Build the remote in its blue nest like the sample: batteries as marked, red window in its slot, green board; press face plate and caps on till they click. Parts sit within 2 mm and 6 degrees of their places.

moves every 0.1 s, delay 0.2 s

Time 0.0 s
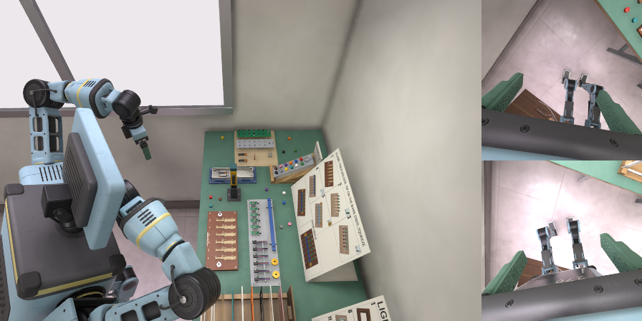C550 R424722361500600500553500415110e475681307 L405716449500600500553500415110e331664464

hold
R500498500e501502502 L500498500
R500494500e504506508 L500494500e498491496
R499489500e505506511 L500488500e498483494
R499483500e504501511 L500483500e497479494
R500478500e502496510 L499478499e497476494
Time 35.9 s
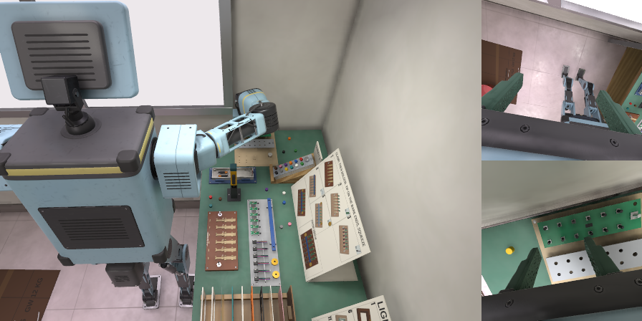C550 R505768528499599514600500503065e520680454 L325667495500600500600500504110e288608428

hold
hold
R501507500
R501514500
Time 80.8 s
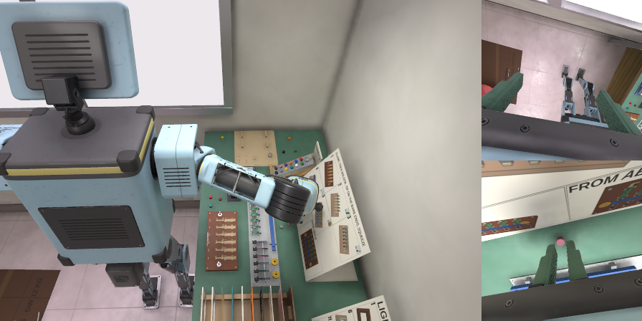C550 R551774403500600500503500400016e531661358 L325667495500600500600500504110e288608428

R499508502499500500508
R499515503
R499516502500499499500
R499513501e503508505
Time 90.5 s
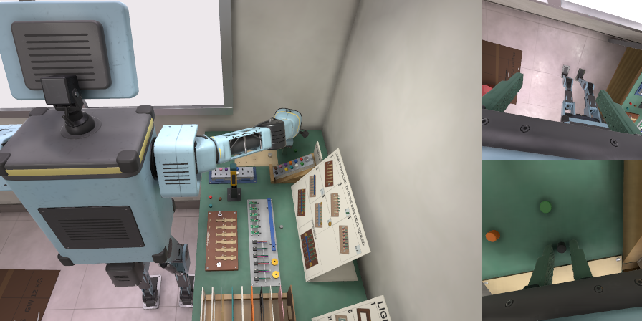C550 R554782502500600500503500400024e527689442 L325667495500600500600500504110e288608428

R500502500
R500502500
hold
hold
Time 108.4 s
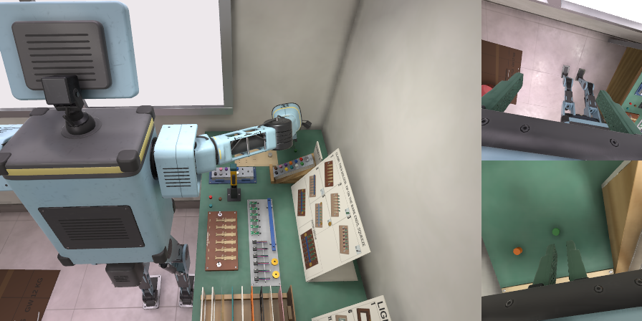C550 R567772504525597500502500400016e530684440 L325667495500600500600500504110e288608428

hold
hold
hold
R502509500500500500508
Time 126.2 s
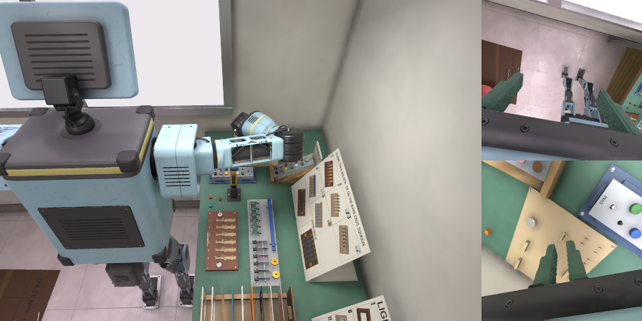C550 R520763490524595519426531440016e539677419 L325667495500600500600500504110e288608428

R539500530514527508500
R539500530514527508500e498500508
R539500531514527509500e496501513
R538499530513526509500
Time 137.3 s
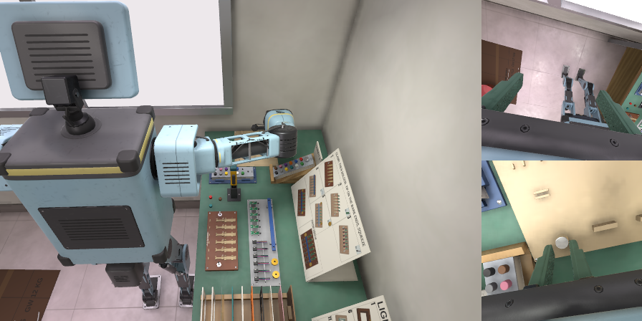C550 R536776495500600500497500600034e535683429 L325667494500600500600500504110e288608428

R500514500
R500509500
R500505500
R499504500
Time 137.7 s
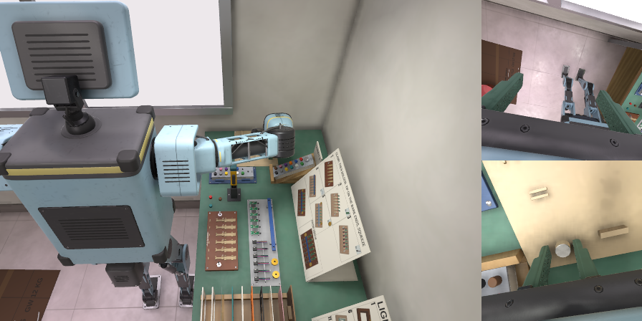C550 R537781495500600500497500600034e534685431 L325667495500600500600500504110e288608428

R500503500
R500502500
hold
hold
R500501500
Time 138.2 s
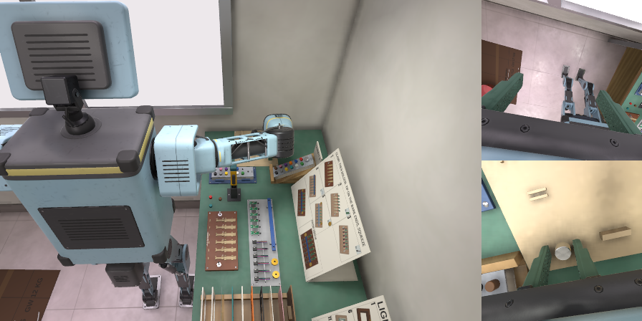C550 R536782495500600500497500600034e533686431 L325668495500600500600500504110e288608428

R500500500
R500499500
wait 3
R500500500500500500466
hold
hold
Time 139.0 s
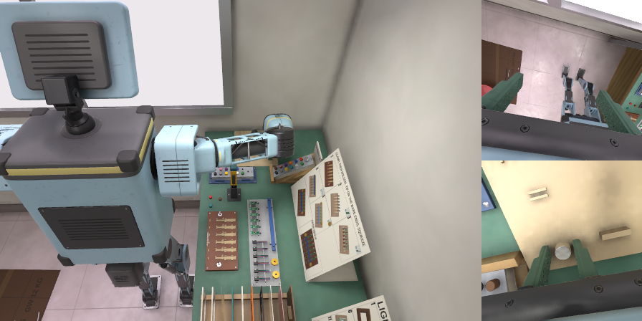C550 R536781495500600500497500600034e534686431 L325667495500600500600500504110e288608428

hold
R500499500
R500494500
R499485499
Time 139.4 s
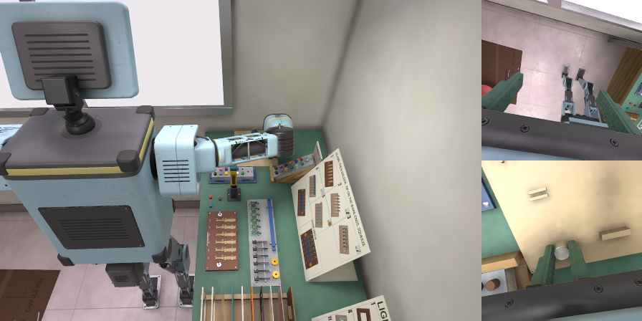C550 R536781495500600500497500600020e534686431 L325667495500600500600500504110e288608428

R496473496
R491465489
R479470478
R469481467
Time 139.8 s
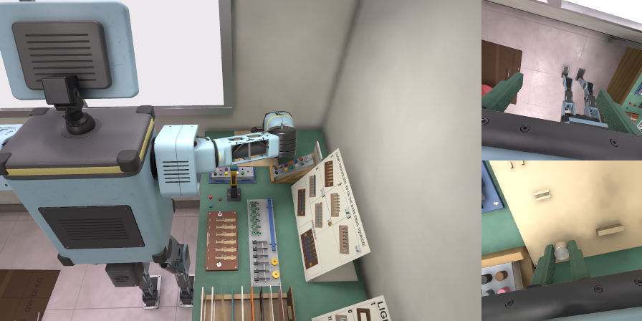C550 R534771493500600501497499600020e537681425 L325667495500600500600500504110e288608428

R464491462
R463498461
R465503462
R469504467
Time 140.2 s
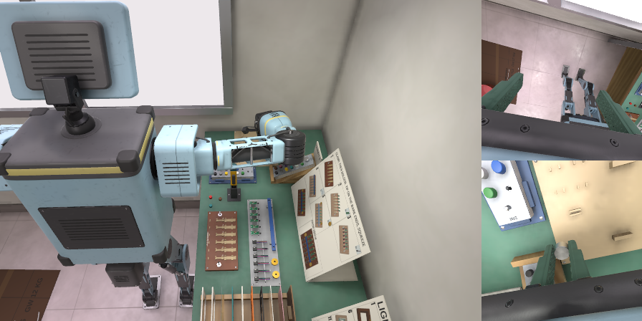C550 R522765480500600501497499600020e540675413 L325667494500600500600500504110e288608428

R478506477
R487507486
R493505493
hold
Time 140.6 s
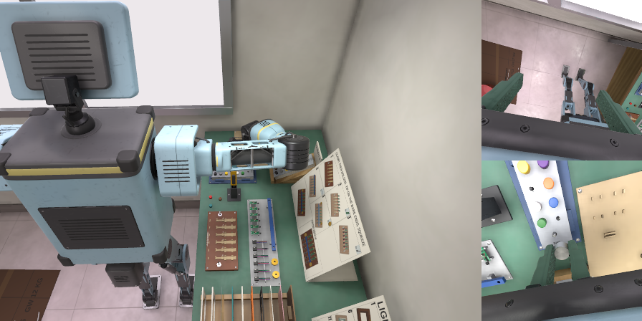C550 R510767467500600501497499600020e541674409 L325667494500600500600500504110e288608428

hold
hold
R499505500
R498510499500499500500
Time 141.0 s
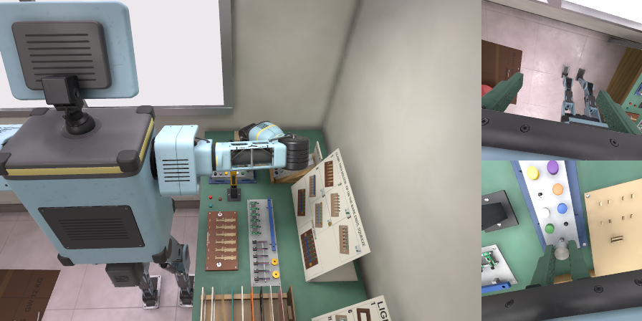C550 R509768466500600500497500600020e541674409 L325667495500600500600500504110e288608428

R498511499
R499508500
R500506500
R500506500
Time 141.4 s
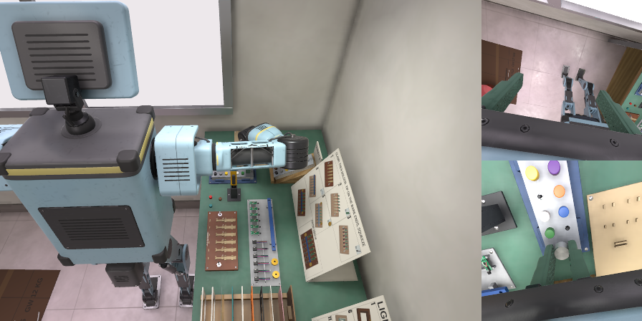C550 R509772466500600500497500600020e541675411 L325667495500600500600500504110e288608428

R500508500
R500509500
R500507500
R500507500
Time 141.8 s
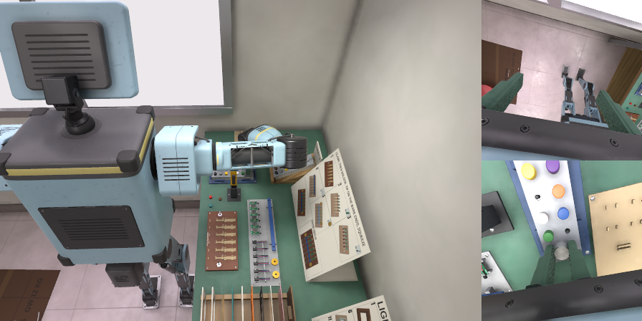C550 R509775466500600500497500600020e540676412 L325667494500600500600500504110e288608428

R500504500
R500502500
R500501500
hold
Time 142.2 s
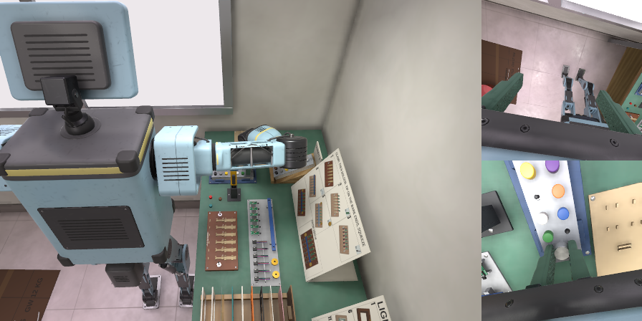C550 R509775466500600500497500600020e540677412 L325668495500600500600500504110e288608428

hold
hold
R500501500500500500512
hold
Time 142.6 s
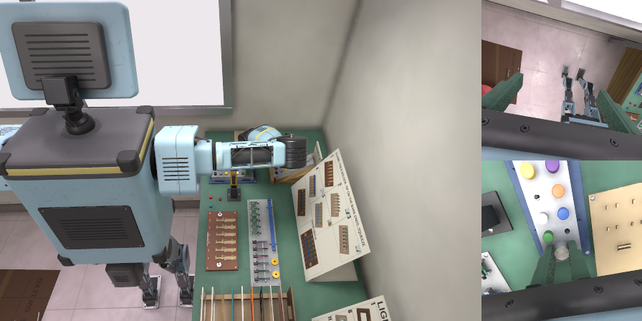C550 R509775466500600500497500600020e540676412 L325667494500600500600500504110e288608428

hold
hold
R500499499
R500492499
R500484500
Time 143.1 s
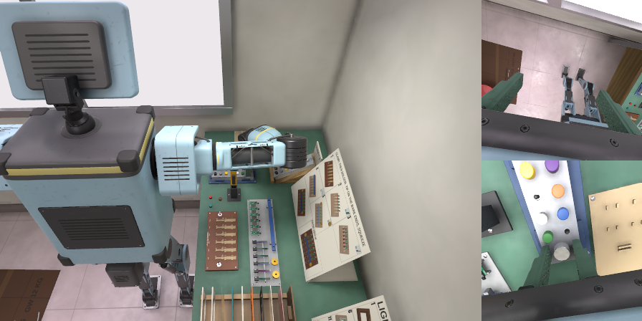C550 R509775466500600500497500600032e540676412 L325667495500600500600500504110e288608428

R500482500
R500486501
R500492500
hold
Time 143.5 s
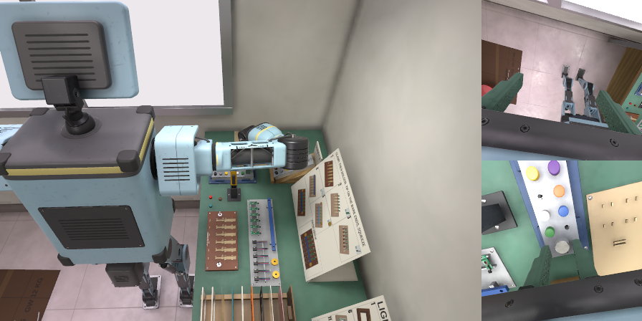C550 R509769466500600500497500600032e541674409 L325667494500600500600500504110e288608428

hold
R500484500
R500466500
R500454500
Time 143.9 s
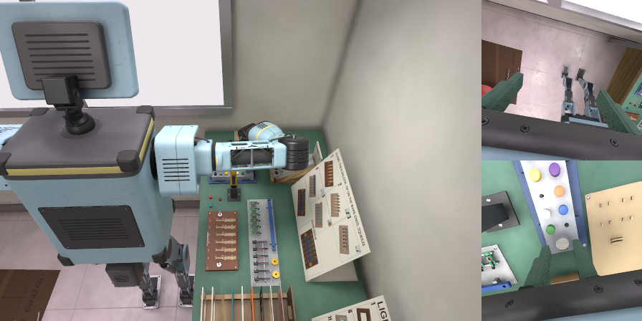C550 R509767466500600500497500600032e541673408 L325668495500600500600500504110e288608428

R499449500
R499447500
R500446500e500496487
R500450500
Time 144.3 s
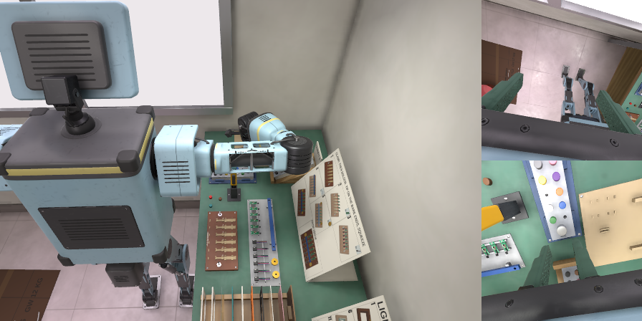C550 R509746466500600501497499600032e542668400 L325667494500600500600500504110e288608428

R499457500
R500470500
R500480501
R500490501
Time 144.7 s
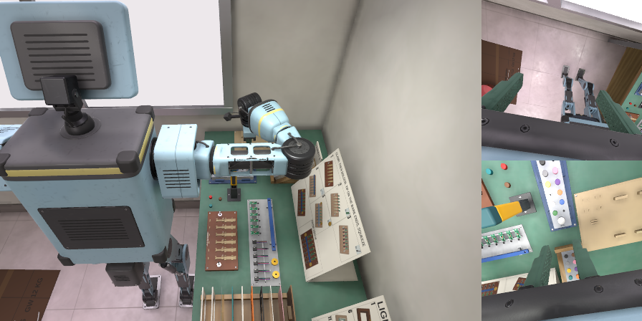C550 R508726466500600501497499600032e542667397 L325668495500600500600500504110e288608428

hold
hold
hold
B499502500
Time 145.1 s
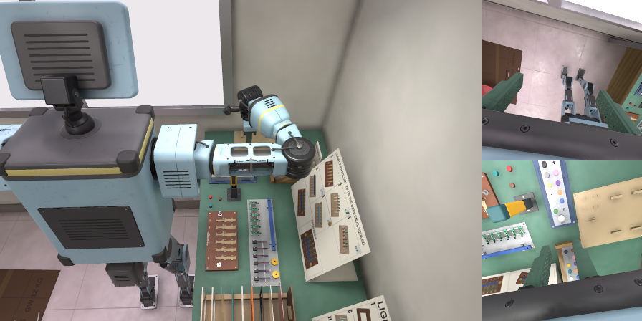C550 R508722466500600500497500600032e542667397 L325667495500600500600500504110e288608428

B496507500
R499500499 B491514499
B487521498
B484527498
B481531498
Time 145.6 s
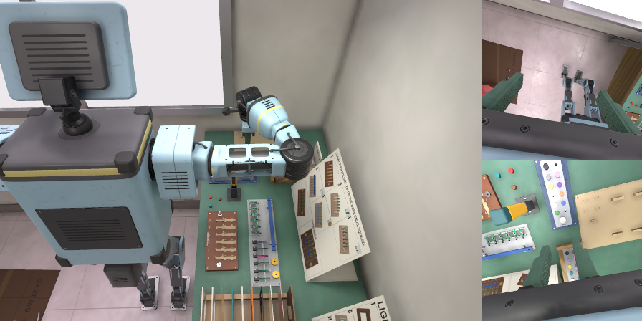C550 R505723463500600500497500600032e536667393 L322668493500600500600500504110e283608425

B481533498
B481532498
B482530498
B484526498
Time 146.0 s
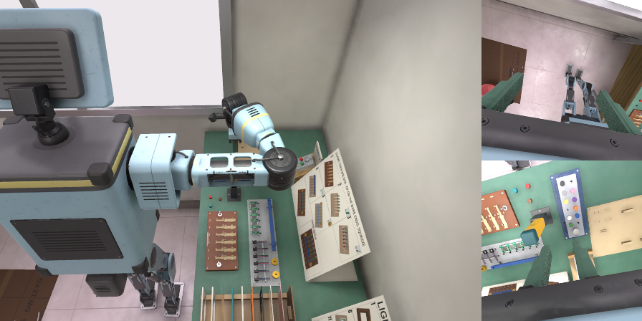C550 R492723454500600500497500600032e523667383 L308667484500600500600500503110e269608417

B488520498
B492513499
B496506500
hold
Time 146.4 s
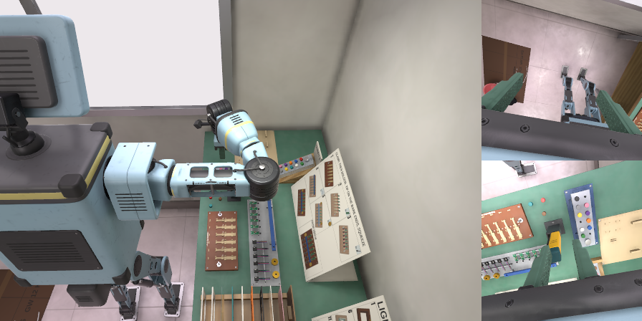C550 R481722445500600500498500600032e514667377 L298667477501600500600499503110e260608411

hold
hold
hold
hold
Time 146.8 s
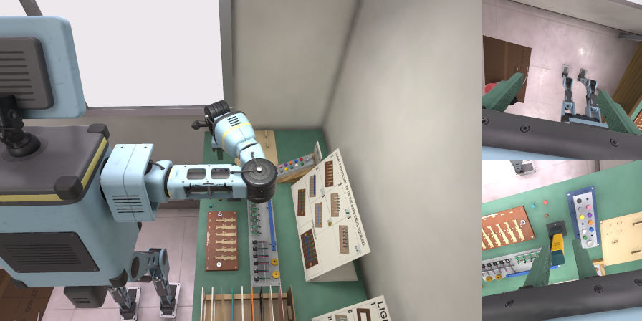C550 R481723446500600500498500600032e514667377 L298667477500600500600500503110e260608411

R499515496500500497492
R498531492500500493500
R497541488500500489500
R497545487500500486500
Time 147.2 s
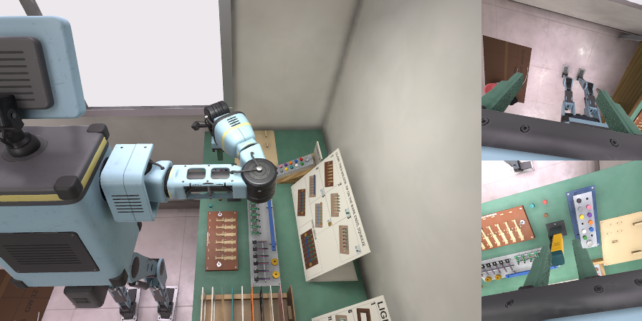C550 R481727445504600500498500600025e513667377 L298667477500600500600500503110e260608411

R496547487500500485500
R496547487501499486500
R496548486501499485500
R496547486500500485500
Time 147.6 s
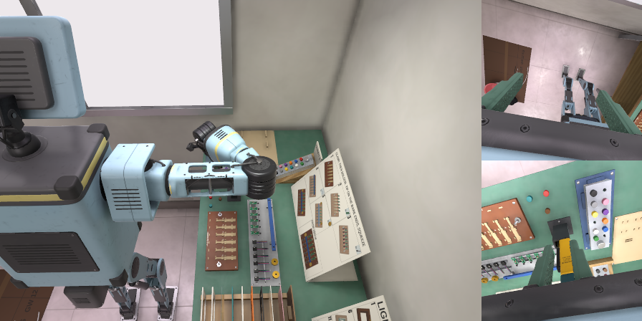C550 R479747439524597501498500600024e513671385 L298667477500600500600500503110e260608411

R496543489500500487500
R497538491500500489500
R498528493500500493500
R499518496e496509511
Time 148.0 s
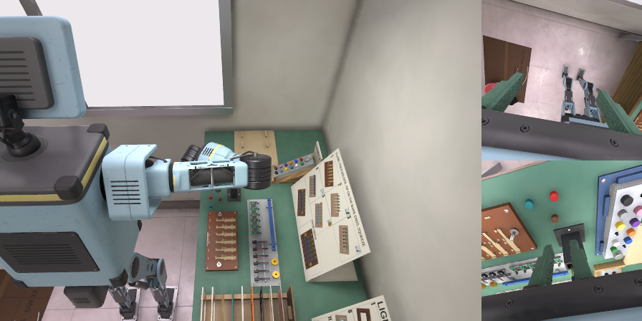C550 R478766434543590501497500600024e510682398 L298667477500600500600500503110e260608411

R500509498
hold
R500500500500500500500
hold
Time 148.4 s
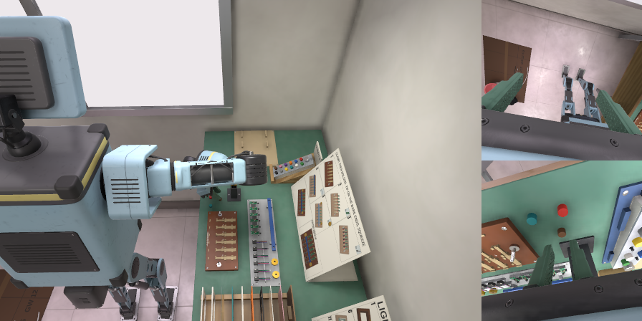C550 R478773432547588501497500600024e509685400 L298668477500600500600500503110e260608411

R500501500
R502508501
R505515501
R504516501
R502514501
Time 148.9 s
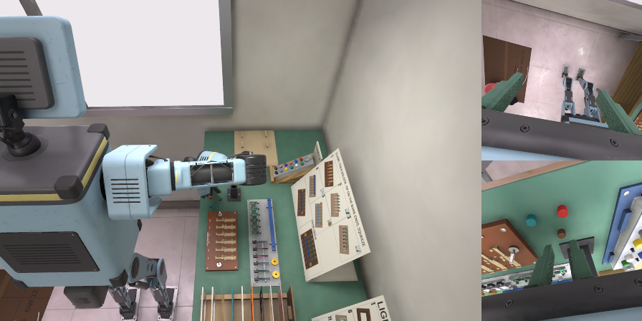C550 R478776432547588501497500600024e509686401 L298667477500600500600500503110e260608411

R501510500
R501505500
R500503501
R499503500
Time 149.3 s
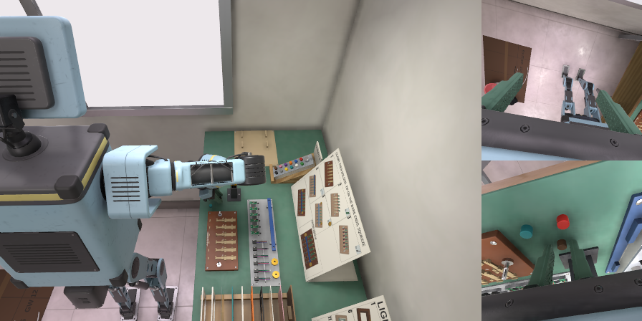C550 R480781433547588501497500600024e508688402 L298668477500600500600500503110e260608411

hold
hold
R500501500
R500499500
hold
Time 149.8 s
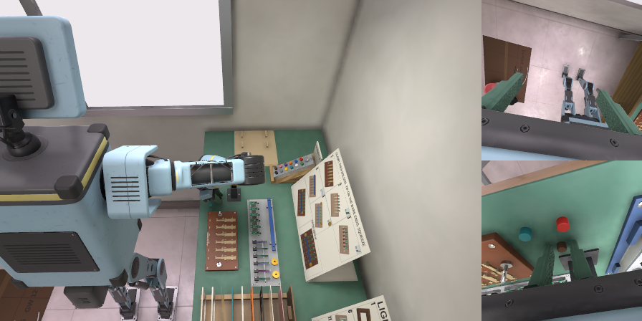C550 R480781433547588501497500600024e508688402 L298668477500600500600500503110e260608411

hold
hold
R500500500500500500476
hold
hold
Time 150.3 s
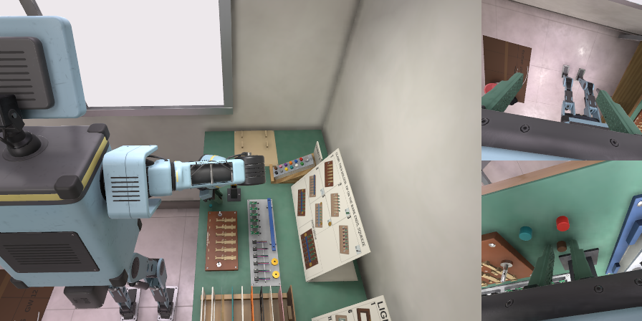C550 R480781433547588501497500600024e508688402 L298667477500600500600500503110e260608411

hold
R500499500
R500493500
R500485501
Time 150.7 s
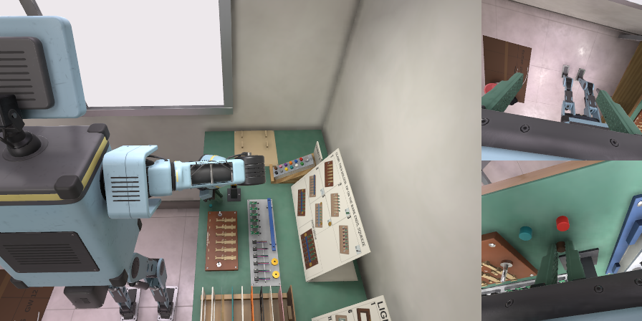C550 R480781433547588501497500600013e508688402 L298667477500600500600500503110e260608411

R499474505
R497466512
R494469526
R491477540
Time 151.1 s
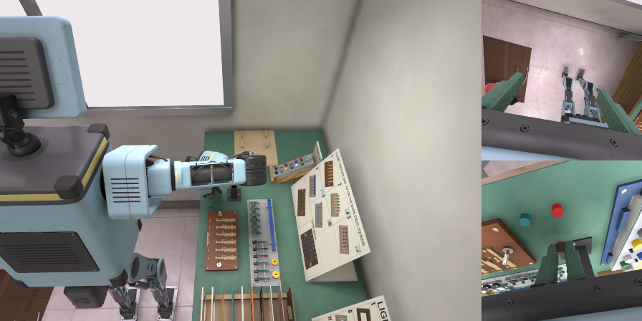C550 R479770435547588502497500600013e510684400 L298667477500600500600500503110e260608411

R489488549e488506533
R488496550e484507537
R489500547
R490503540
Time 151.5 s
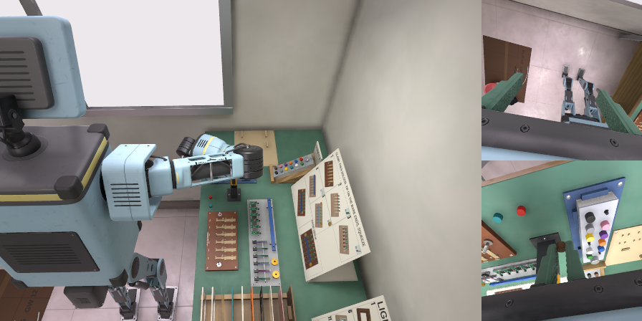C550 R474764455547588501497500600013e505686412 L298667477500600500600500503110e260608411

R493506528
R496506517
R498504507
hold
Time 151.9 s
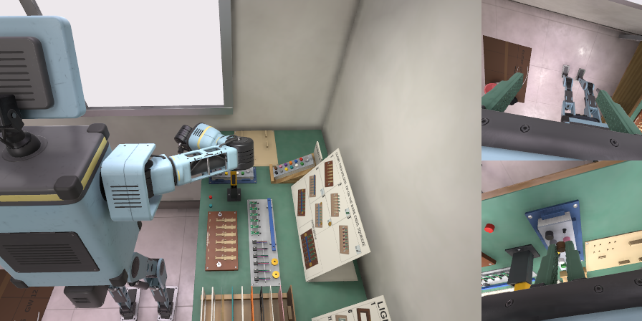C550 R471766468547588501497500600013e499689421 L298668477500600500600500503110e260608411

hold
hold
hold
R503504500
R506507500
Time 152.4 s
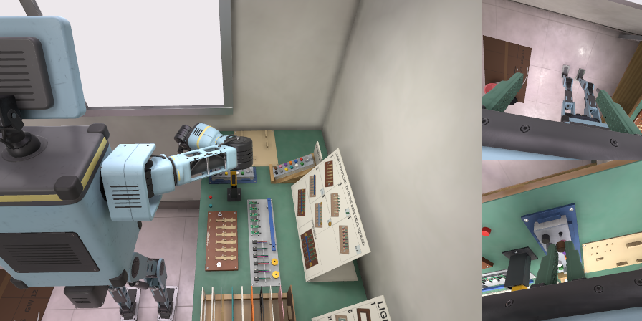C550 R471767468547588501497500600013e499690422 L298667477500600500600500503110e260608411

R506508500
R504507500
R501506500
R500506500
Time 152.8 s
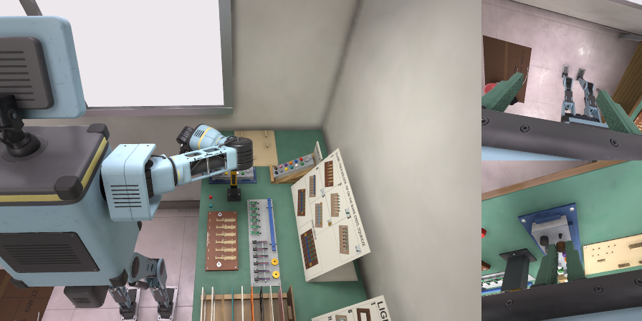C550 R473770468547588501497500600013e499690421 L298667477500600500600500503110e260608411

R500507500
R500507500
R500506500
R500506500
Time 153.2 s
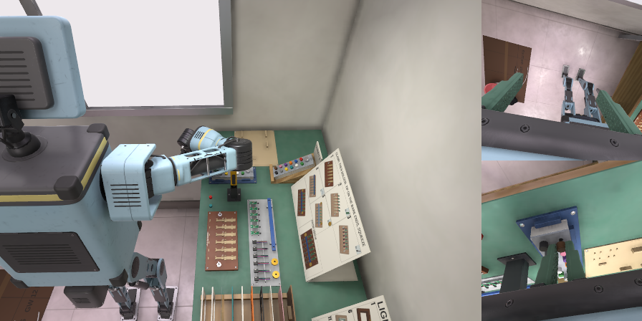C550 R473773468547588501497500600013e498692421 L298667477500600500600500503110e260608411

R500506500
R500506500
R500503500
R500500499
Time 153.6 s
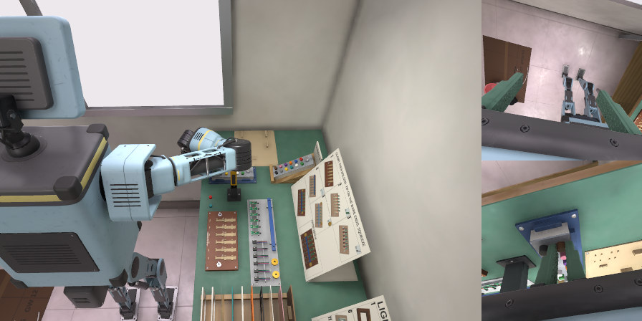C550 R473774468548588502497500600013e498692422 L298668477500600500600500503110e260608411

hold
R500500500
hold
hold
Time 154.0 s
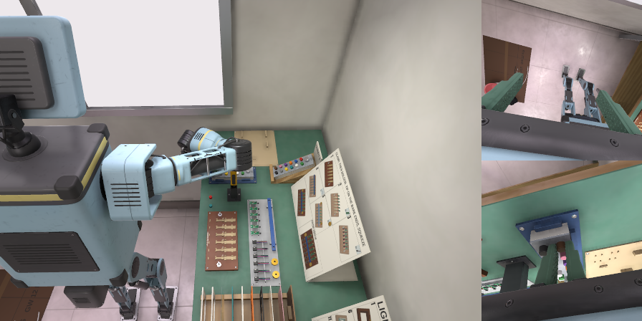C550 R473774468547588501497500600013e498692421 L298667477500600500600500503110e260608411

R500500500500500500510
R500500500500500500503
R500498500
R500490500
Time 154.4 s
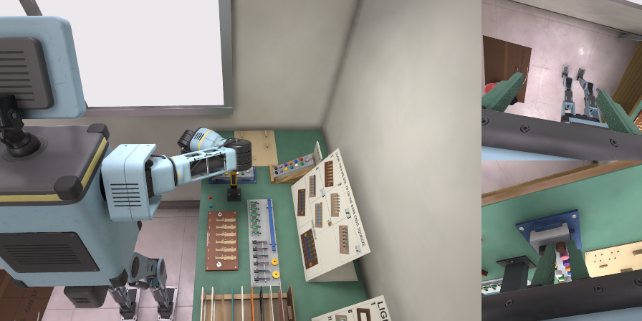C550 R473774468547588501497500600016e498692421 L298667477500600500600500503110e260608411

R500481498
R499475487500500504500
R498474474500500509500
R497481462500500512500
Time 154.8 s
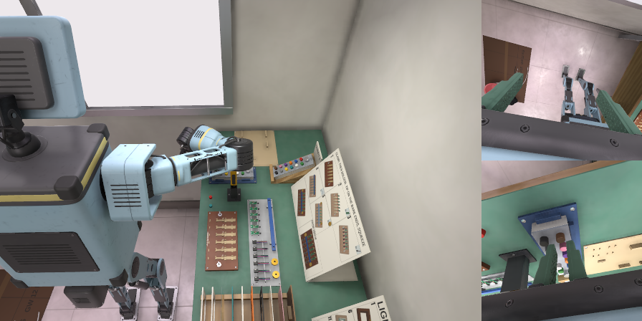C550 R472765465543590502497500600016e501689418 L298668477500600500600500503110e260608411

R496492453499500513500
R495498450499500514500
R495501449500500515500
R495505450500500514500
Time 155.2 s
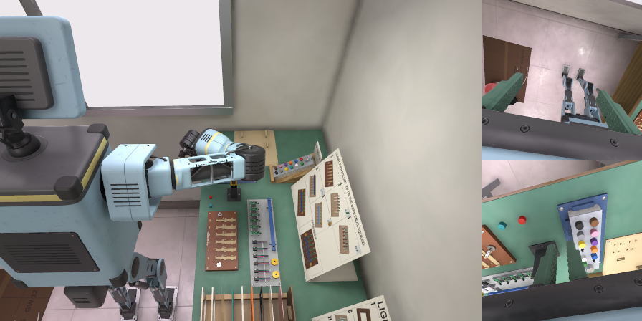C550 R471761447527596501497500600016e510680400 L298667477500600500600500503110e260608411

R496510452499500514500
R497519462499500513500
R498527473499500511500
R499526486499500507500
